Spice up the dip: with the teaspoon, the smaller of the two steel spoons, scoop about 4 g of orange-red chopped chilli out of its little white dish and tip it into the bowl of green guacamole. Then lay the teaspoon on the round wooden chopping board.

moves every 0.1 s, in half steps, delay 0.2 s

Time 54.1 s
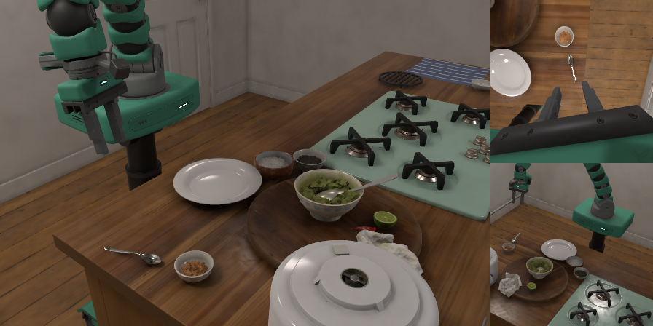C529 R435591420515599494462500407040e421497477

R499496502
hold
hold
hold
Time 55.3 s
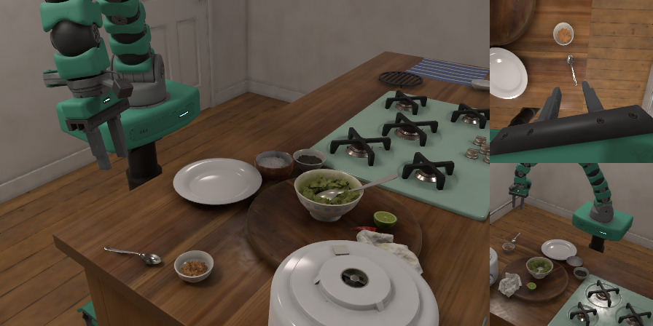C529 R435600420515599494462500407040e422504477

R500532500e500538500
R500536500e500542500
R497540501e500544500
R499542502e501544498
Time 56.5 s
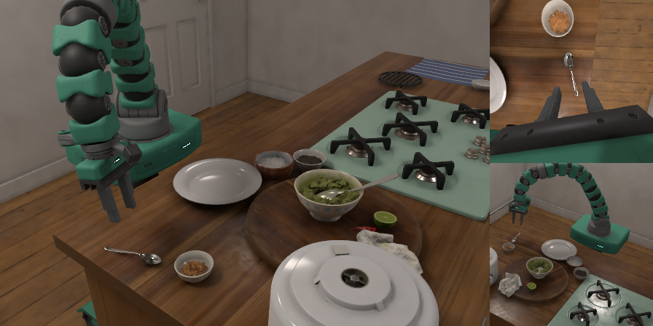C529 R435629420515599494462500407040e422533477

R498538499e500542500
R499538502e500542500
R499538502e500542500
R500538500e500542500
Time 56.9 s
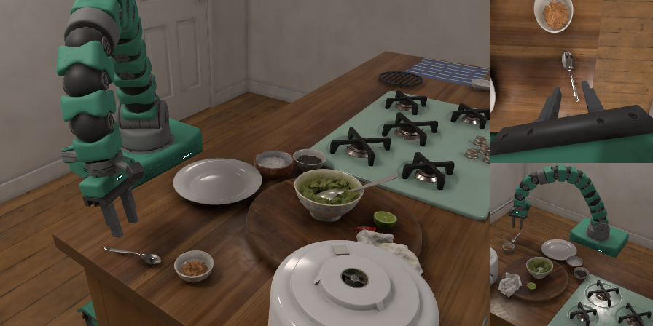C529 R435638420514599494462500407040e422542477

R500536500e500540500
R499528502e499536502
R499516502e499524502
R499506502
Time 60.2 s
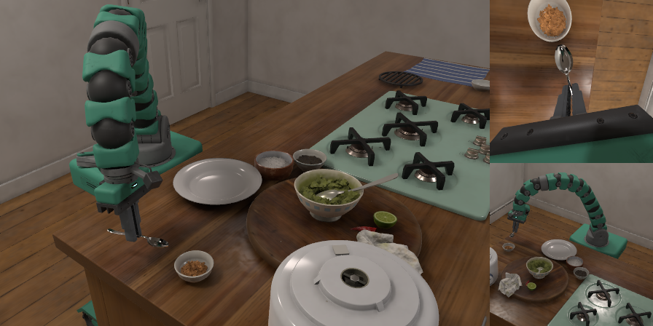C529 R441638415504599487464489407005e431551481

R558484459477494523500
R545498468478496522500
R532506478481496518500
R513508487484496513500
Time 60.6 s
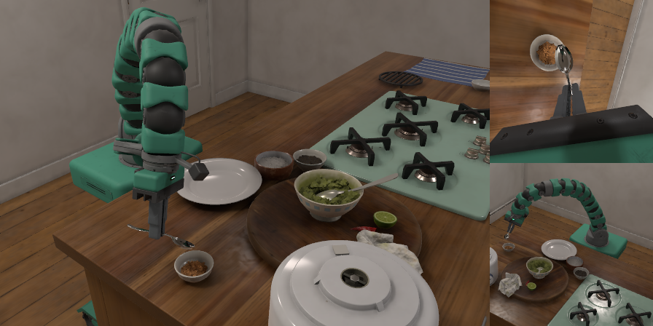C529 R455631406487595471472468409005e449554483

R502504494490498508500
R498500499
R500500500499500502500
hold
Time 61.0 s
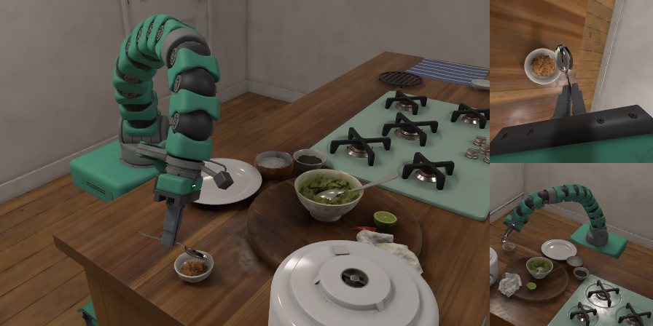C529 R459633403477589460479455413005e458558486

hold
R496494502498496506500
R494492506494494513500
R490490508490492522500
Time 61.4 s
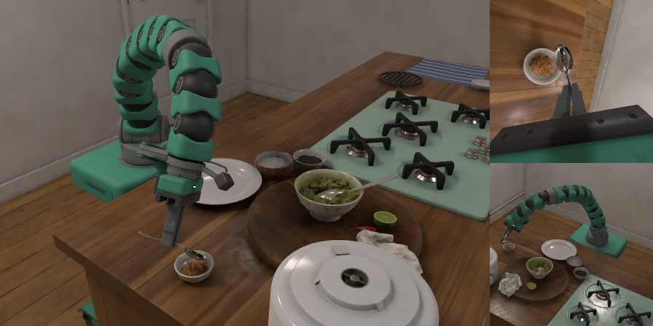C529 R459633403477588459479455413005e458559486

R487490508489490531500
R487494508487488534500
R488496507487488534500
R489500505487488534500
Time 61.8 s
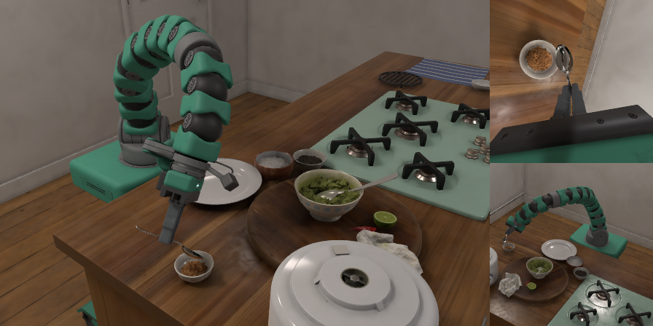C529 R458632404468582453490448415005e464561492

R494502501488488533500
R494504501488488533500
R494508501487490530500
R497514501491494521500
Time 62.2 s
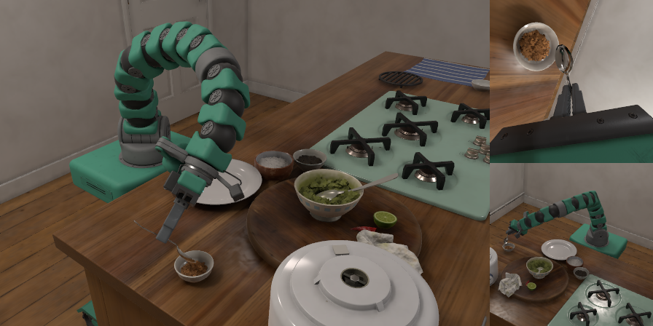C529 R455632405452565441516440422005e473570500

R500520500497496508500
R499522502498498499500
R499524504497500493500
R500524507496500485500
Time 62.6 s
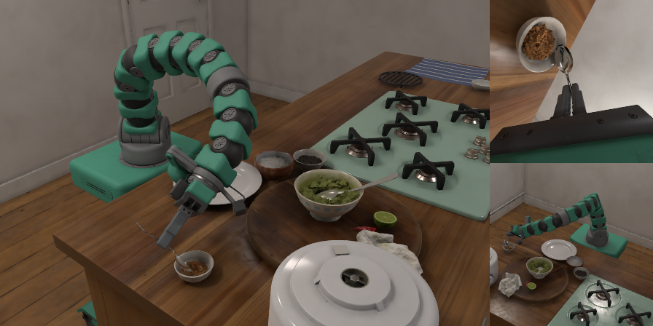C529 R455636405446553434530439427005e478579504

R502522511493500478500
R506518513490500475500
R504516515490500475500
R506512516493500478500
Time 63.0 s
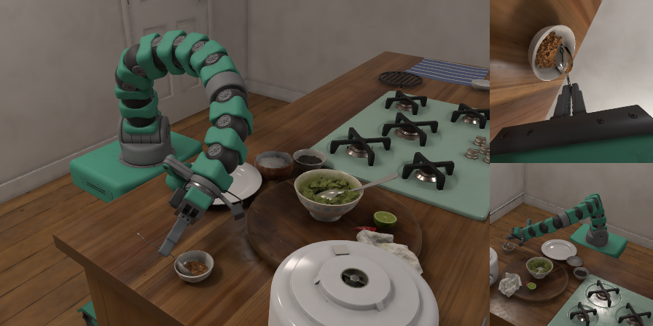C529 R455642406452555432523433430005e479581506

R507510514495500482500
R510506514496500488500
R510502514498500492500
R513500513499500494500
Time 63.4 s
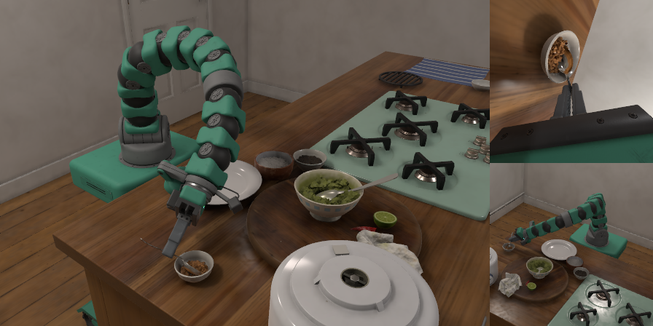C529 R456645409462558428511426434005e480580511

R512500515499500494500
R508498513501502491500e495468497
R507498512505504489500e487456487
R503504507516506487500
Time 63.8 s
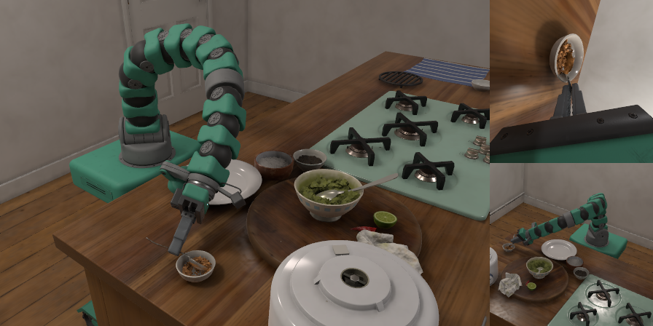C529 R459646412465559427508424435005e481580514

R501502503524508485500
R498502499528510483500
R497500501531512482500
R498498499533512483500
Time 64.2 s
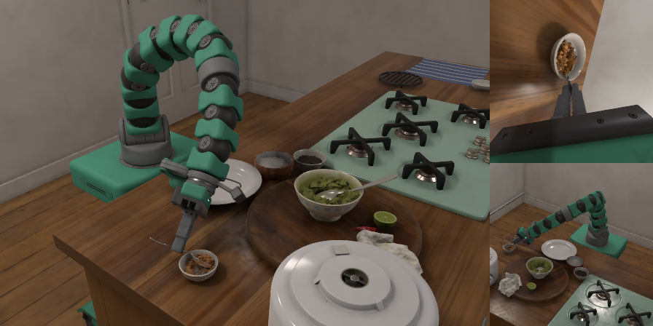C529 R460647414468570436497431427005e476569508

R498500499533510483500
R499500497533510483500
R497500498533510483500
R499496497531510482500
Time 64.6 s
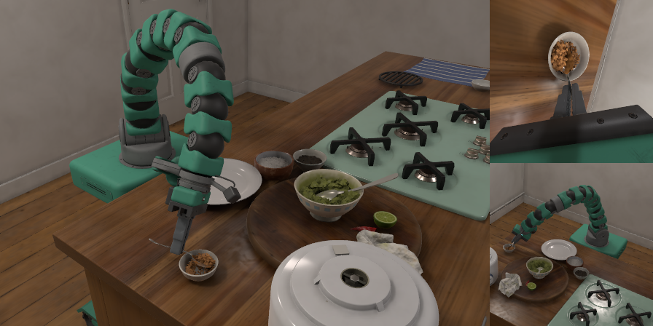C529 R460647414474587458482452414005e464560493

R499498497531508482500
R497498498527506477500
R495496497520506473500
R492492497516506472500
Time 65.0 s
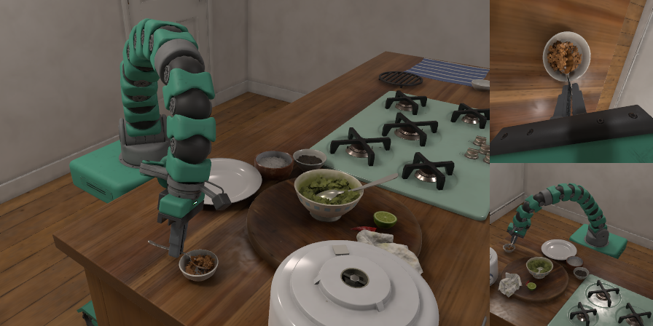C529 R460647413484597483470478407005e453560478

R493484496510504473500
R489480495509502472500
R488478497508500467500
R494478498504500464500
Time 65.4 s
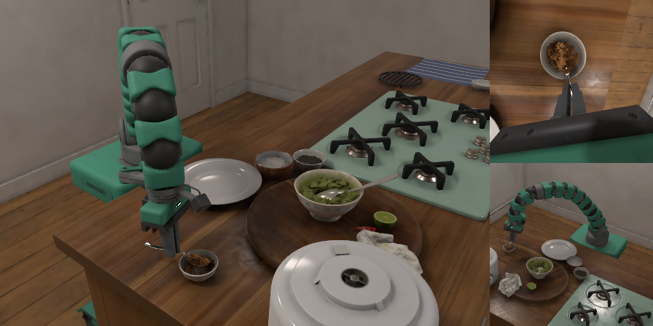C529 R459646412504600496464497407005e440560470

R498478499499498466500
R503482499495498471500
R502486501495500478500
R502492501
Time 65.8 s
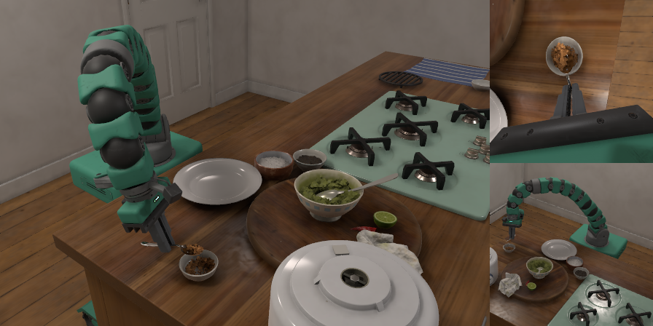C529 R457642411529596499466509407005e425559469

hold
hold
hold
hold
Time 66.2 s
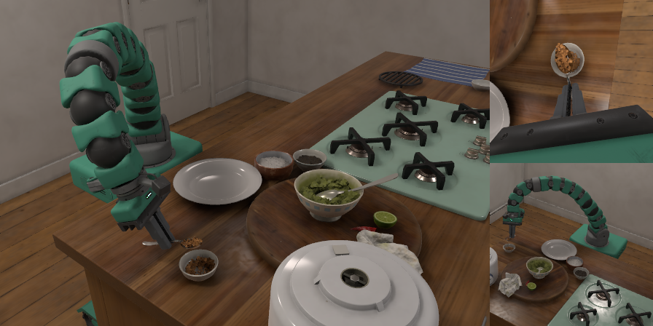C529 R458640412538592497467511406005e420559470

hold
hold
R497498501
hold
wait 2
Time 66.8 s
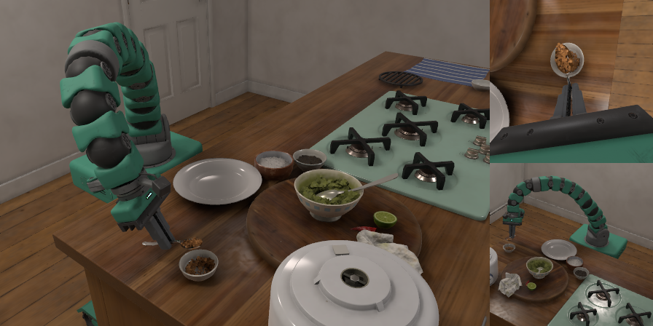C529 R458640411538592497466511406005e420559470

R505490503500498500500
R513482509
R527472520500494500500
R539462531500490500500
R556456542502488501500
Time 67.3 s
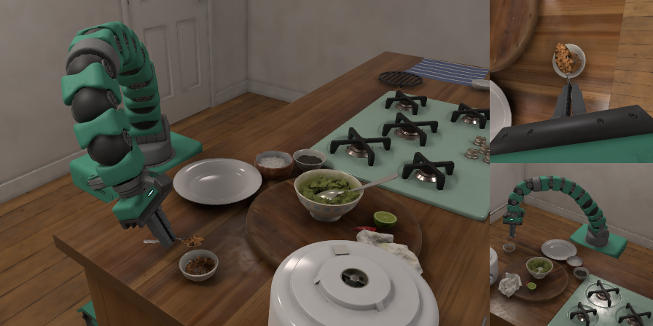C529 R459638412538592497467511406005e421558470

R568456550502488501500
R577462554499488502500
R580468557500488500500
R581476559502488501500
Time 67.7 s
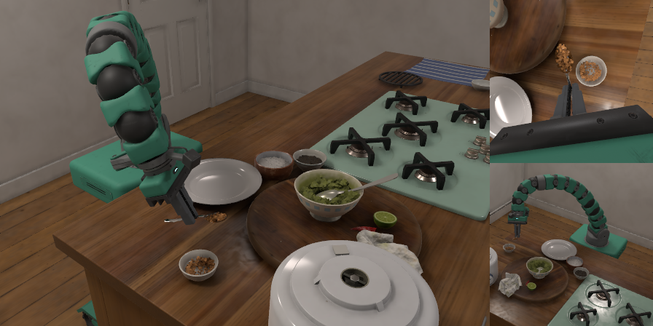C529 R471630421537593501475511404005e429552476

R581482559502488501500
R583486560500488500500
R578488559497490501500
R575492557493492503500
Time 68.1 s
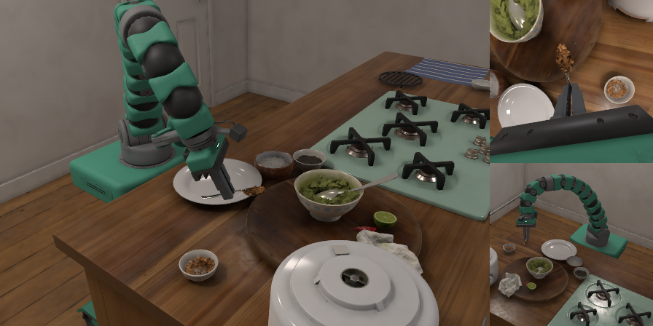C529 R489625434535593504484510402005e441547484

R570494551491492503500
R561496542490494501500
R552498537490496501500
R543500533493496500500
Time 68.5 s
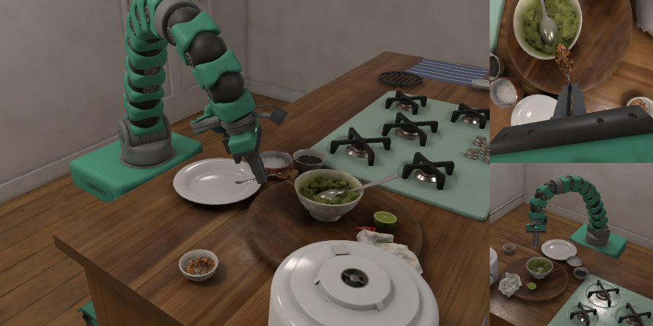C529 R506624446533594502490505401005e453545494

R538500530494494501500
R532498524496496499500
R532498521496496499500
R524498514493498500500
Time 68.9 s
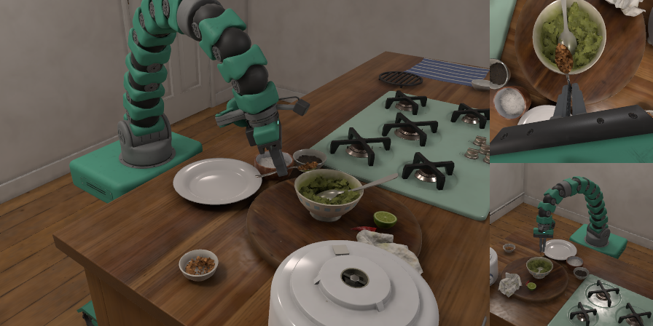C529 R517624453532595497494499400005e460544502

R521498509490500501500
R514496500481502500500
R514496490470504502500
R512494486465506506500
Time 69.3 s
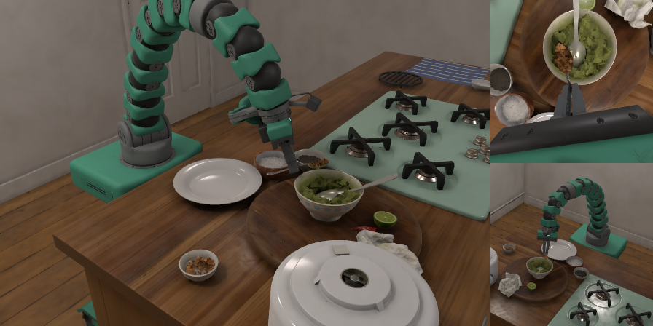C529 R523625456532595492495494400005e465544506

R509496487465506510500
R507494490466504516500
R504490493468504520500
R499492497471502522500
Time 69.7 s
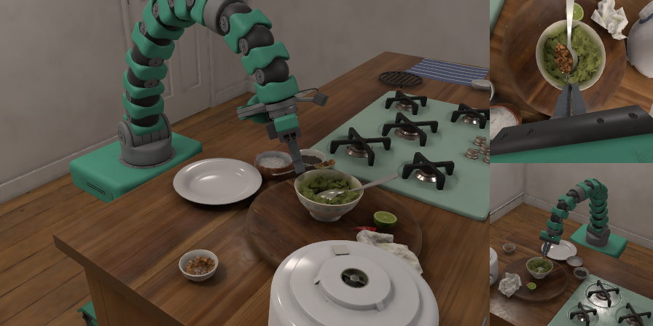C529 R526624454527591469493470405005e472544519

R498490499471500522500
R498490499472500525500
R500490500473498526500
R500490500475498527500
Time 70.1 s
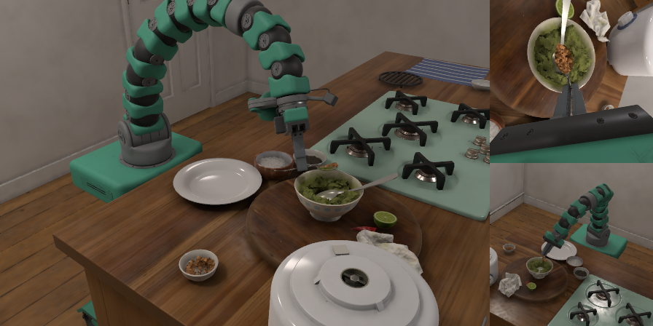C529 R526623452513584448499448415005e482549533

R498488499475496527500
R501488498475494527500
R503486499475494527500
R504486501475492527500
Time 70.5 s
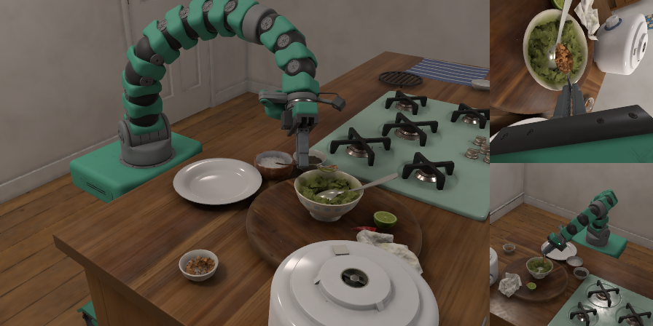C529 R526621452497573432513433427005e490558543

R501486498476490525500
R501484498476490525500
R503484499476488525500
R504486501476486522500
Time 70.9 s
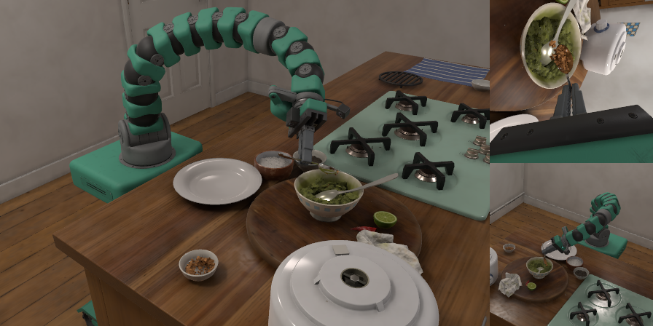C529 R527618452489560421529426440005e495567550

R504486501474484521500
R504488501473482516500
R506490502475482512500
R503492502480486508500
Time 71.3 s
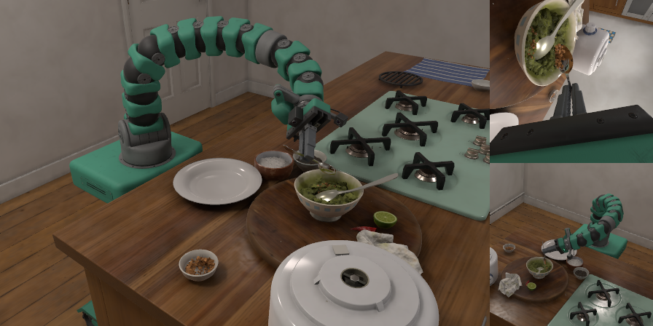C529 R528615451489539409551423461005e497576557

R502496501486490503500
R501496503493494500500
Re503490499
hold
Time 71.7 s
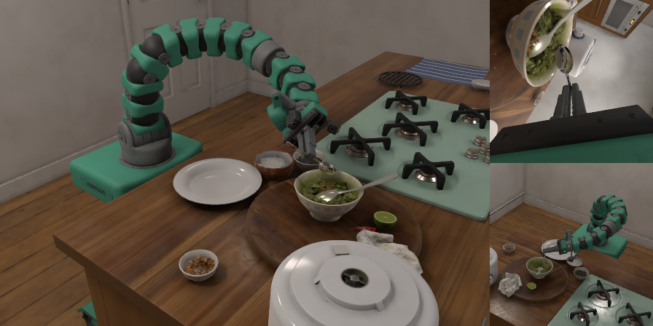C529 R529614451498524403559422479005e497580563

hold
R500498500
hold
hold
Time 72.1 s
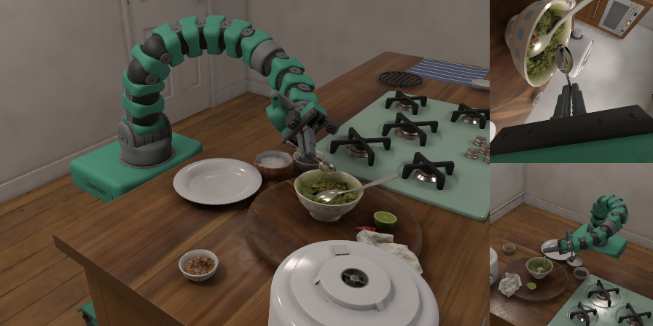C529 R529614452499523403560422480005e497579563

R497496501503504499500
R492494497508508496500e502474487
R482492491512512489500e498456474
R469492482516518487500
R455494470522520486500
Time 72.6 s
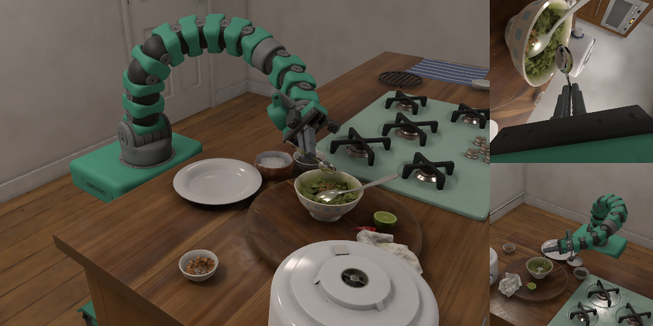C529 R529614451497526404558422477005e497576562

R441500459523520484500
R427500451520520484500
R420504447520522484500
R418508443520520484500
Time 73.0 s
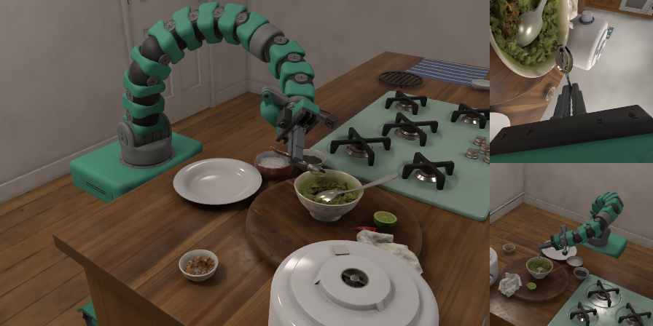C529 R519614445487542410544421457005e494564550

R419510441519518486500
R419510444518518488500
R419512444516518487500
R422514444516516487500
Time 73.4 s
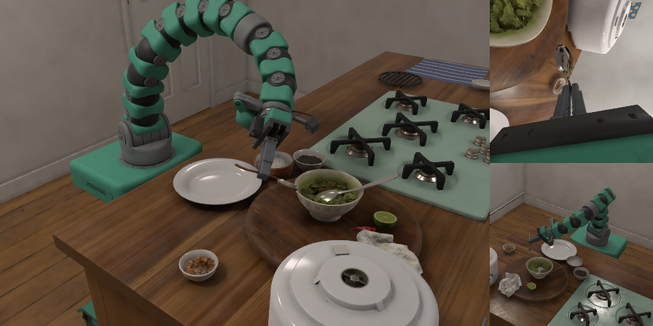C529 R501616432479557420527425440005e486555533

R422516444518516488500
R422520444519518486500
R421526445519520486500
R425530450519520486500
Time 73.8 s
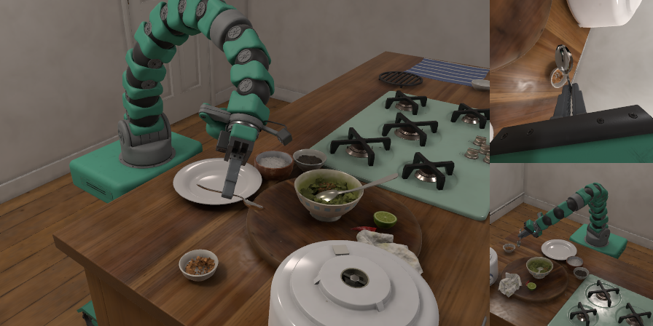C529 R484620420476569432511433427005e474550515

R435526457520520484500
R447528465520520484500
R459532475519518486500
R477524485511512491500
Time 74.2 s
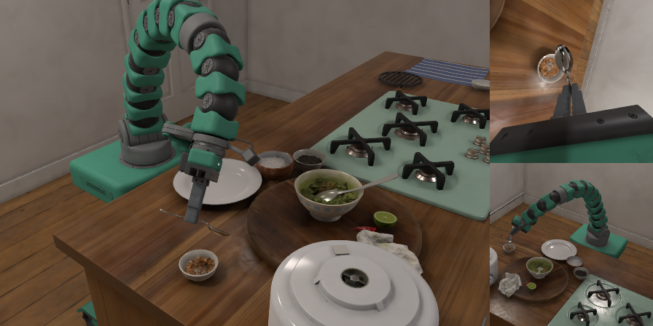C529 R468626408476582448491445417005e461550495

R487522494505508496500
R496510499
hold
hold
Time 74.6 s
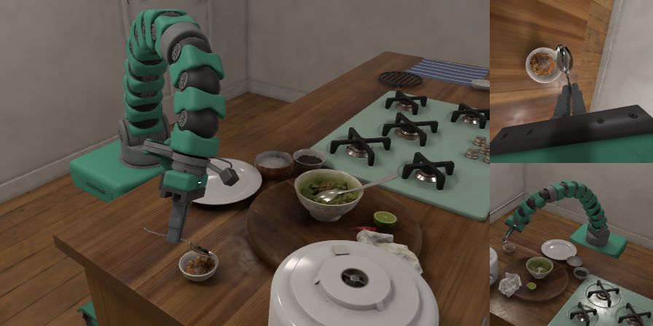C529 R462633404477588459479454414005e455554485

R502498501
hold
hold
hold
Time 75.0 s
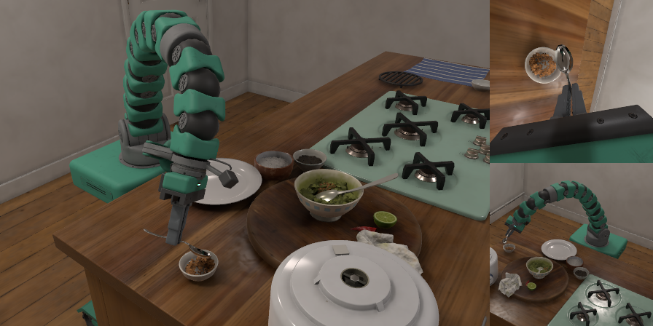C529 R461633404477588459479454414005e455554485

R502496501
hold
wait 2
R497496508498498506500
R497496515493496514500
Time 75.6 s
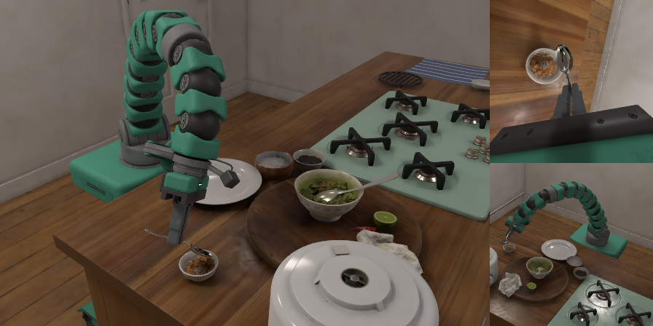C529 R462633404477588459479454414005e456554485

R496496521489494524500
R495498523487494530500e547510538
R497500519486494532500
R498502518485492533500
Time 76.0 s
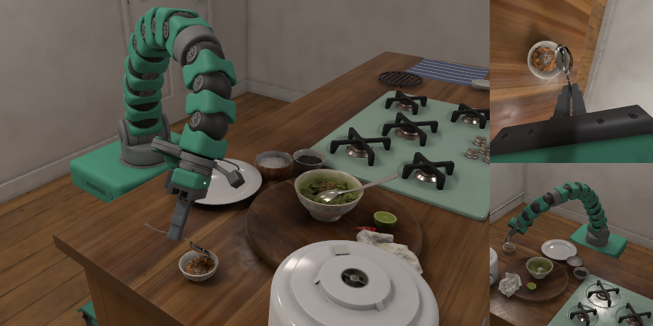C529 R461633408467582453489447416005e461554490

R497506512483492532500
R496508507485494531500
R495514504489496524500
R496518502492496516500
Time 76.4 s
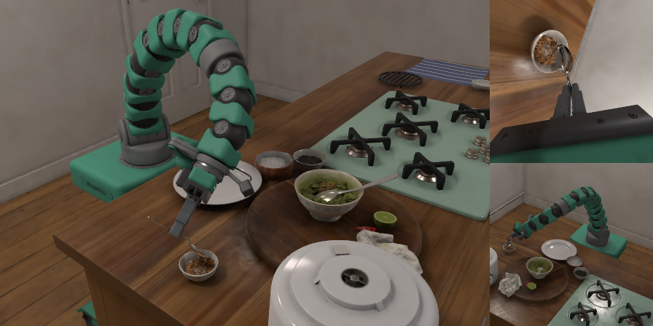C529 R460634411452565441508437423005e473560499

R499522502495498504500
R502524501496500495500
R499524504494502487500
R501522510491504482500
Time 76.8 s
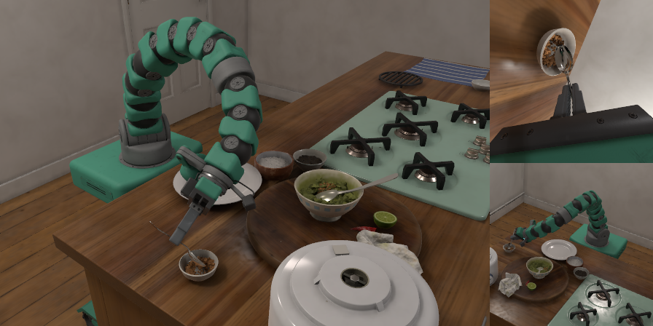C529 R460640411447557437515433427005e480569502

R503516514492504483500
R507508514496504485500e508510524
R512502515496502488500e508508524
R513500513496500492500
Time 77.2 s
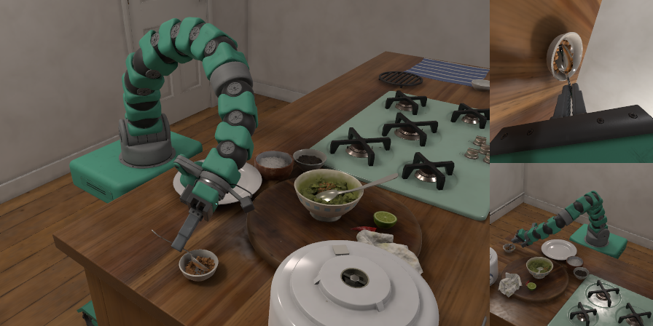C529 R460644413452559435505428431005e481571505

R511504512500502493500
R509502508502504489500
R505502503510506485500e486484486
R502502501519510482500
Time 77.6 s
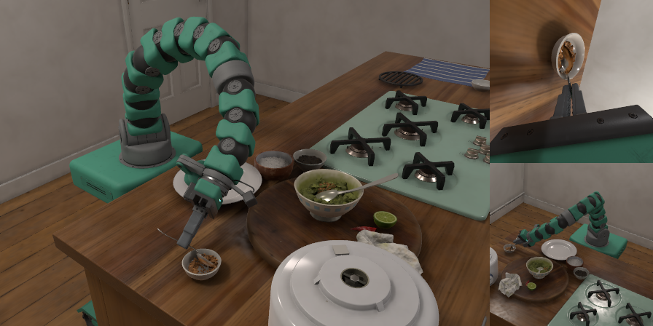C529 R463645416455561434499426432005e482572509

R498504499524514478500
R497504501527514477500
R499500497527512477500
R498500496526512479500
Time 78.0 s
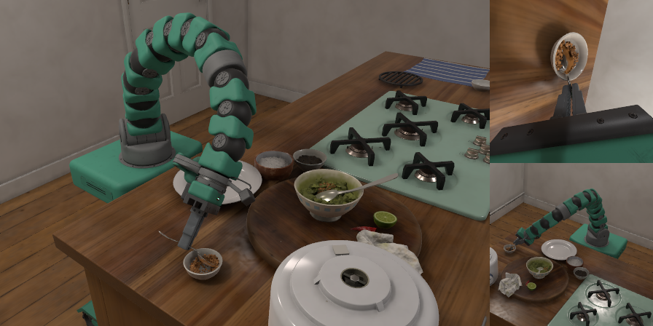C529 R463646416460576449482439423005e476565502

R496500495527512477500
R497502498527510477500
R496502499525508476500
R498498499523506472500
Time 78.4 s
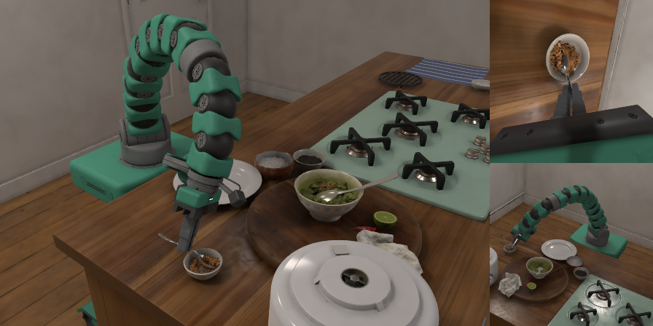C529 R463647415471591470466461415005e464560488

R493498500522502471500
R494494498520500470500
R494490498520500470500
R491488499517500471500
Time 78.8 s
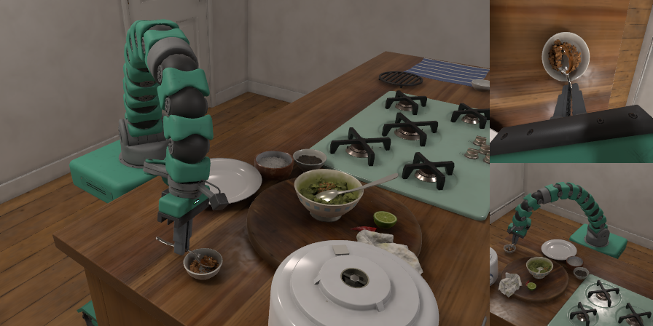C529 R463647415491599487457485411005e451558477

R491482496508500469500
R489478495502500468500
R495476497499500466500
R499478497496500466500
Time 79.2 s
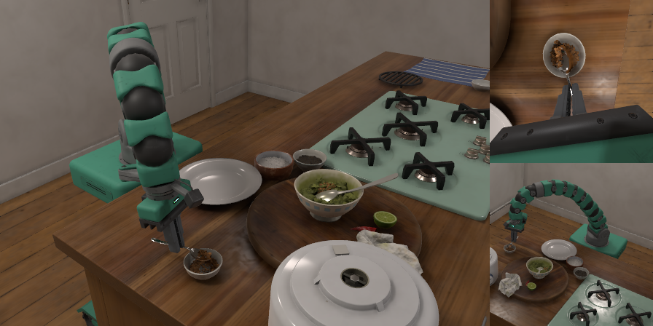C529 R461645414511599497456502410005e437559471

R501482498492500473500
R503486499493500481500
R501492503497500491500
hold
